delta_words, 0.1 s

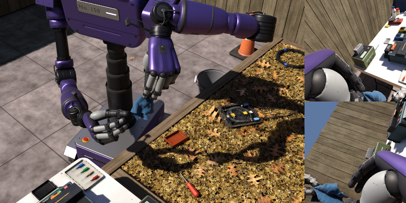R -137 1150 1280, 93 -36 -8, -9 0 -100, 34, tips 26 52 218, 42 112 220, 11 112 220, -17 70 116, -37 68 104. L -18 982 1256, -21 98 -6, -23 1 97, 0, tips 27 -68 217, 42 -89 219, 11 -88 218, -18 -75 98, -39 -73 89. Camera 2066, 0 63 77, 100 0 0

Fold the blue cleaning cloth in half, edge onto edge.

R up 2 near 1 cw 1 tipright 1 open 1t500500500r500500500l501500500 L left 1 up 4 near 1 ccw 3t502484495i498507497m499506497r500500500l501500500
